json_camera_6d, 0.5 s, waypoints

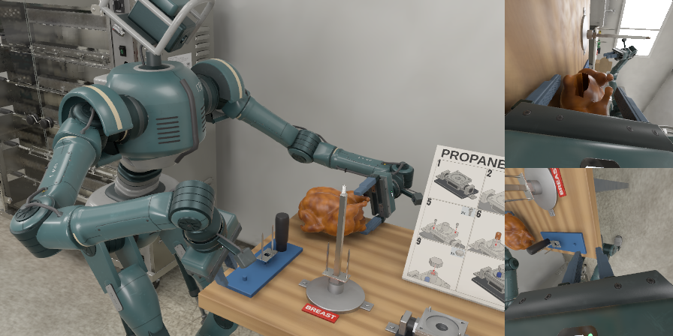R -47 187 895, 20 63 75, -44 74 -51, 26. L 274 108 1235, -65 41 -64, -21 -91 -36, 100. Base. Camera 1468, 1 -93 -38
{"right": {"position": [-0.047, 0.187, 0.895], "rotation": [0.875, 0.231, -0.425, -0.442, 0.741, -0.505], "gripper": 0.026}, "left": {"position": [0.274, 0.108, 1.235], "rotation": [0.725, 0.099, -0.681, -0.215, -0.908, -0.361], "gripper": 0.100}, "base": [0.000, 0.000, 0.000]}

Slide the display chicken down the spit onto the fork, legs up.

{"right": {"position": [-0.047, 0.187, 0.895], "rotation": [0.875, 0.232, -0.426, -0.442, 0.741, -0.505], "gripper": 0.026}, "left": {"position": [0.268, 0.111, 1.230], "rotation": [0.725, 0.101, -0.681, -0.213, -0.908, -0.361], "gripper": 0.060}, "base": [0.000, 0.000, 0.000]}
